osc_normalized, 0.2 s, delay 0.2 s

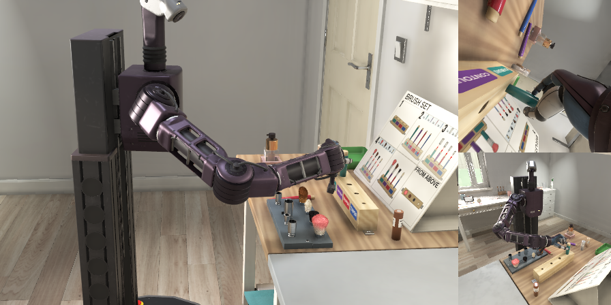R 586 -42 113, 73 63 -27, -65 76 2, 17, tips 13 19 104, 13 60 105, 5 37 55, -8 35 49, -19 35 45. Base. Camera 351 -1564 637, -5 95 -32, 100 6 1

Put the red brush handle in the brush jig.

[-0.064, -0.045, 0.038, -0.030, 0.078, -0.022, 0.72, 0.003, 0.046, -0.003, 0.003, -0.051, -0.009, 0.000, 0.001, 0.006, 0.000, -0.003, 0.008, 0.002, -0.004, 0.018, 0.000, 0.000, 0.000]
